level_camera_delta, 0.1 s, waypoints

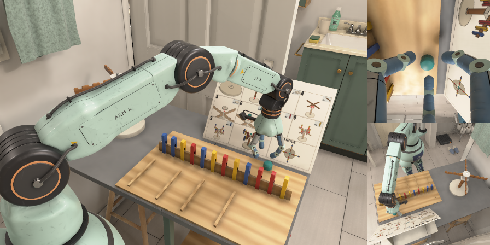R 278 649 805, 0 100 0, 88 0 48, 46, tips 0 -31 147, 27 16 146, -27 16 147. Base. Camera 1540, 0 55 83, 100 0 0

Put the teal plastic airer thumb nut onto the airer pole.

R519509484500499499501t500500500i500500501m500500500 B500500500
